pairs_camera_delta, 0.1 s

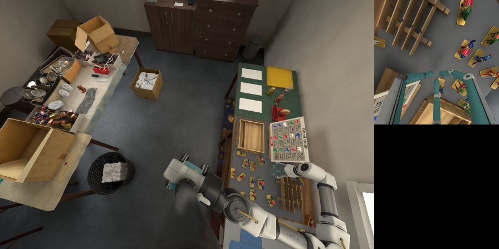R 671 355 954, -2 35 94, -98 -20 5, 15, tips 0 -14 199, 12 7 200, -12 7 199. Base. Head 30 69. Camera 1134, -1 -36 -93

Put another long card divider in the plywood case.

position x=+36 y=+68 z=-25 rotation rx=-1.0 ry=+1.0 rz=-0.1 thumb thumb_x=+0 thumb_y=+1 thumb_z=+0 index index_x=+0 index_y=+1 index_z=+0 middle middle_x=+0 middle_y=+0 middle_z=+0 | base forward=+0 left=+0 turn_left=+0.0
